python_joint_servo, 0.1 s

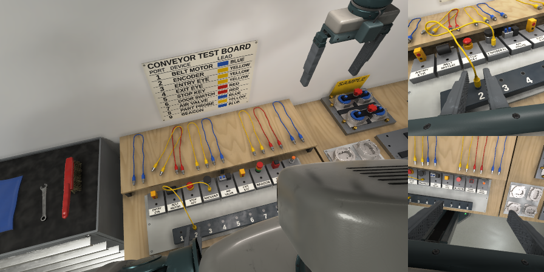R joints 107 52 -67 119 -60 115 -104, 443 -276 1448, 0 0 -100, 0 -100 0, 128. L joints 14 48 -118 133 -69 -93 100, 246 183 958, 87 -18 -46, -20 -98 0, 30. Torso joints 936. Base. Camera 78 122 1861, 54 -7 -84, -23 -97 -6
right.servo_j([1.875, 0.905, -1.168, 2.075, -1.053, 2.012, -1.813])
right.gripper.move(0.128)
left.servo_j([0.251, 0.845, -2.057, 2.315, -1.199, -1.628, 1.737])
left.gripper.move(0.030)
torso.move(0.936)
base.move(0.000, 0.000, 0.000)

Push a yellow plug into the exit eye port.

right.servo_j([1.875, 0.904, -1.169, 2.072, -1.054, 2.013, -1.815])
left.servo_j([0.383, 0.970, -2.122, 2.382, -1.234, -1.450, 1.742])
